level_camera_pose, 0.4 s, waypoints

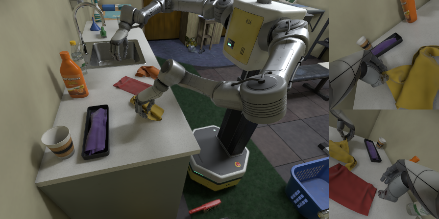R -233 421 921, -3 100 -5, -50 -5 -86, 28, tips 15 29 134, 25 73 135, 7 73 135, -11 73 131. L -72 528 579, -1 100 1, 95 1 32, 0, tips 18 -47 132, 25 -61 135, 6 -58 134, -11 -56 132. Base. Camera 1505, 2 66 75, 100 -3 0
R442605480497600495450495414028t500500500i500500500m500500500r500500500 L482632395499600501595501532000t500500500i500500500m500500500r500500500 B500500500

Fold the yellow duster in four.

L481620398497600505596501528000t501488495i498511496m500503499
